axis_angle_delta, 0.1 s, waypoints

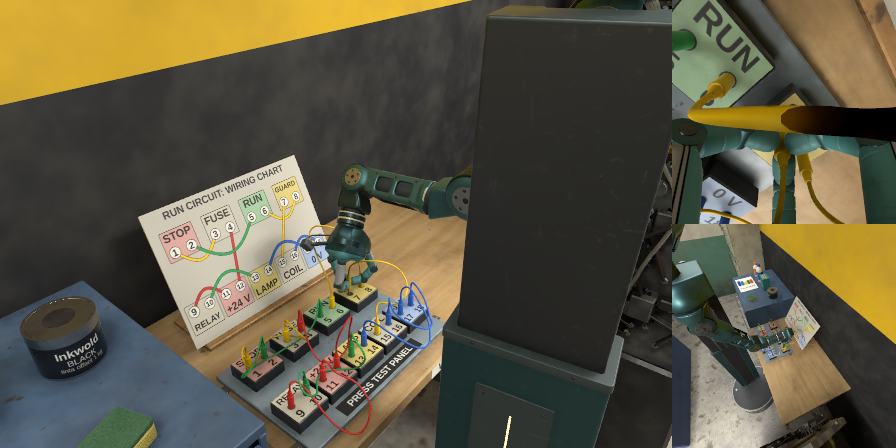R 54 427 62, 2 6 -100, 98 19 3, 7, tips 0 -13 135, 8 5 134, -12 7 135. Base. Camera -763 -89 757, 73 48 -48, 53 -85 -4

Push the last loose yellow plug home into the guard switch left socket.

position: 0.0 0.0 -0.2; rotation: -0.92 -0.40 0.00 0.2; gripper: 0.0; thumb: 0.0 0.7 -0.4; index: -0.6 -0.4 -0.4; middle: 1.0 -0.6 -0.6
base: 0.0 0.0 0.0
